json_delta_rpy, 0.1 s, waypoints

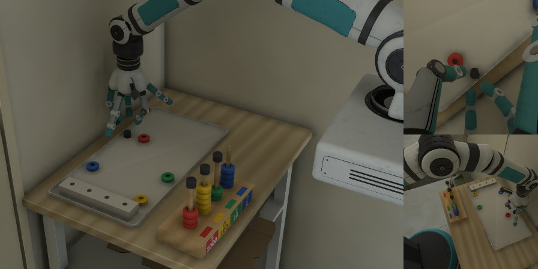R 744 -73 78, -1 0 -100, 98 -21 -1, 32, tips 0 -24 146, 113 -37 129, 14 20 146, -13 19 146, -113 -37 129. Base. Camera -53 1099 915, 38 -76 -53, -89 -46 3

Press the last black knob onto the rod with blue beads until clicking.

{"arm": {"position": {"x": 16.9, "y": -7.3, "z": -20.9}, "rotation": {"roll": -0.1, "pitch": -0.6, "yaw": -0.7}, "grip": 0.21, "thumb": {"thumb_x": 0.0, "thumb_y": -0.3, "thumb_z": -1.0}, "index": {"index_x": 0.0, "index_y": 0.1, "index_z": 0.2}, "middle": {"middle_x": -0.1, "middle_y": 0.4, "middle_z": 0.1}, "ring": {"ring_x": 0.6, "ring_y": -0.4, "ring_z": -1.0}, "little": {"little_x": -0.3, "little_y": 0.0, "little_z": -0.3}}, "base": {"forward": -0.4, "left": 0.5, "turn_left": 0.0}}
